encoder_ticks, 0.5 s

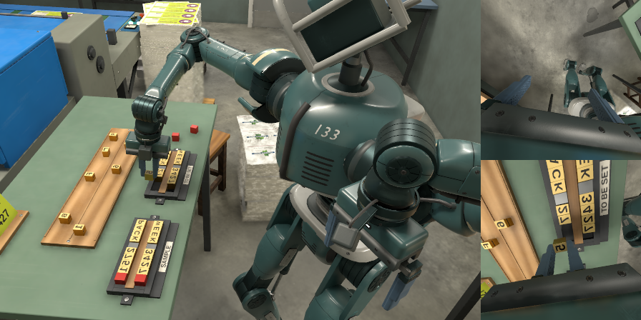R joints 100 82 -114 126 -102 77 -13, 351 -354 953, 8 -5 -100, -84 53 -9, 23. L joints 17 119 21 139 -43 92 -129, 223 273 1193, 0 0 -100, 0 -100 0, 110. Torso joints 447. Base. Camera 548 459 1639, -41 -67 -62, -87 50 4
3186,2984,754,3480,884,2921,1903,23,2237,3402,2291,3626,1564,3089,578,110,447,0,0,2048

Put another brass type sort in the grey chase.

3151,3017,735,3510,831,2890,1932,15,2237,3402,2291,3627,1563,3089,578,110,447,0,0,2048
